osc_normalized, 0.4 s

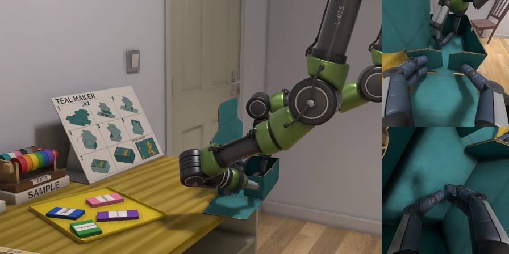R 475 -36 22, 23 42 -88, 48 74 48, 3, tips 0 -10 145, 12 10 146, -12 9 146. L 423 85 47, 28 -87 -41, -96 -27 -8, 65, tips 0 40 146, 12 -41 147, -12 -43 147. Base. Camera -248 1217 478, 59 -78 -20, -80 -60 1

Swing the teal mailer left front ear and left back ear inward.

[0.000, 0.000, 0.000, 0.000, 0.000, 0.000, 0.48, 0.000, 0.000, 0.000, 0.000, 0.000, 0.000, 0.000, 0.000, 0.000, -0.032, 0.119, -0.001, 0.000, -0.014, 0.027, -0.01, 0.000, 0.036, 0.001, 0.000, -0.016, 0.002, 0.000, -0.012, 0.002, 0.000, 0.000, 0.000]
